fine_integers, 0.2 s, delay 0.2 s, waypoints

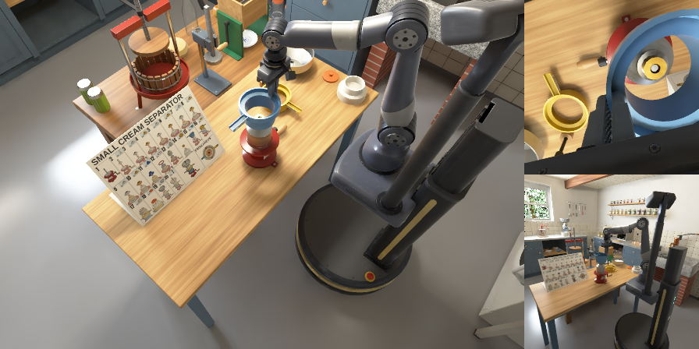R 442 175 292, 0 1 -100, -1 100 1, 5. Base. Camera -66 838 1155, 33 -39 -86, -76 -65 1
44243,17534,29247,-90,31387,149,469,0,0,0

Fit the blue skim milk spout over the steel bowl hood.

44211,17473,25678,-109,31360,50,0,19,-77,0
